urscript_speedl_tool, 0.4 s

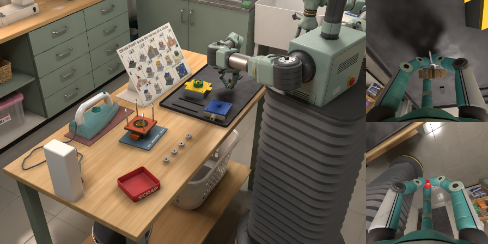R 603 835 1879, 0 100 0, 100 0 8, 9, tips 0 -12 146, 12 7 146, -10 6 146. L 240 1022 1792, 0 100 0, -96 0 28, 7, tips 0 18 146, 2 -1 146, -12 -7 146. Base. Camera 1060, 0 57 82, 100 0 0

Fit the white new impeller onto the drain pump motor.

speedl(in_tool([0.000, 0.000, 0.000, 0.00, 0.00, 0.00]), a=5) # right
rq_move(255) # right
set_thumb([0.000, 0.000, 0.000]) # right
set_index([0.000, 0.000, 0.000]) # right
set_middle([0.000, 0.000, 0.000]) # right
speedl(in_tool([0.165, 0.105, -0.177, -0.01, 0.00, 0.26]), a=5) # left
rq_move(255) # left
set_thumb([0.000, -0.002, -0.002]) # left
set_index([-0.002, 0.000, 0.000]) # left
set_middle([0.004, 0.000, -0.002]) # left
set_base([0.000, 0.000, 0.000])
